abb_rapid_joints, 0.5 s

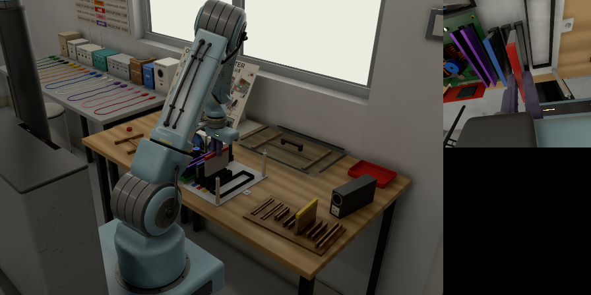R joints -6 36 29 113 -38 45 39, 475 211 118, -1 0 -100, 1 -100 0, 8. Torso joints 472. Base. Camera -359 -614 742, 64 61 -46, 69 -72 0
MoveAbsJ [-5.5,35.8,28.9,112.8,-38.2,44.7,38.9], vmax, fine, tool0;
g_MoveTo 8.3;
Set_torso [472.4];
Set_base [0.0,0.0,0.0];

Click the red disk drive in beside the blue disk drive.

MoveAbsJ [-7.8,37.3,28.2,111.7,-38.7,44.0,41.2], vmax, fine, tool0;
g_MoveTo 0.0;
